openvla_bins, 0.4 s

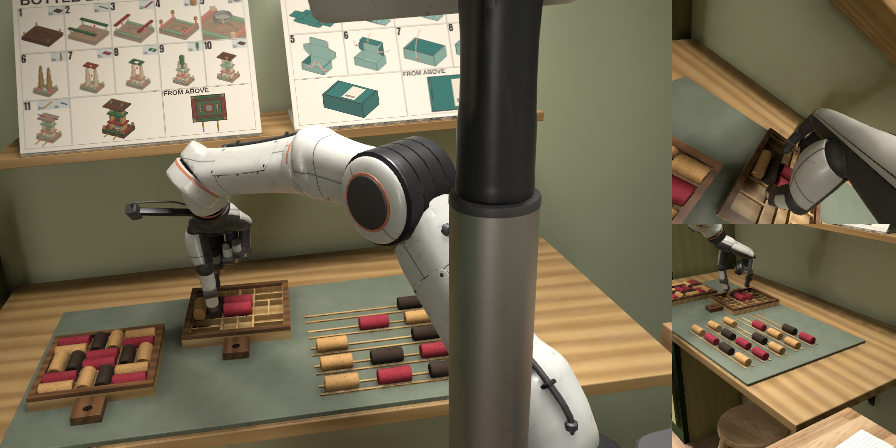R -224 119 1260, 6 93 36, -11 -35 93, 41, tips 21 24 177, 21 109 178, 9 63 96, -14 59 84, -31 57 77. Base. Camera 629, -6 -93 -36

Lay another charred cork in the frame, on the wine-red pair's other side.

165 128 106 125 80 110 77 128 128 128 128 128 128 127 127 134 128 128 130 128 127 131 128 128 128
